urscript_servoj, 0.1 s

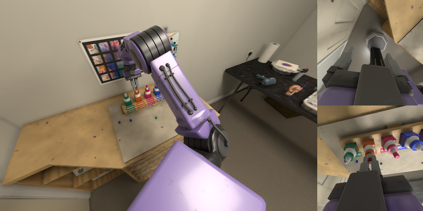R joints 135 4 -24 73 41 -89 24, 545 -395 1044, -16 7 -98, -40 -92 0, 12. L joints 156 52 62 114 -1 -125 101, 361 200 1229, 0 0 -100, 0 -100 0, 94. Torso joints 765. Base. Head -52 48. Camera 100 -63 1479, 41 -52 -75, -79 -62 0
servoj([2.3609, 0.0614, -0.4123, 1.2742, 0.7172, -1.5551, 0.4173]) # right
rq_move(222) # right
servoj([2.7227, 0.9157, 1.0905, 1.9950, -0.0158, -2.1899, 1.7559]) # left
rq_move(0) # left
set_torso([0.765])
set_base([0.000, 0.000, 0.0000])
set_head([-0.9067, 0.8458])

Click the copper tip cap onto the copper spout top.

servoj([2.3618, 0.0633, -0.4128, 1.2695, 0.7178, -1.5621, 0.4204]) # right
rq_move(255) # right
servoj([2.7204, 0.9148, 1.0909, 1.9951, -0.0188, -2.1874, 1.7547]) # left
set_base([0.000, 0.000, -0.0001])
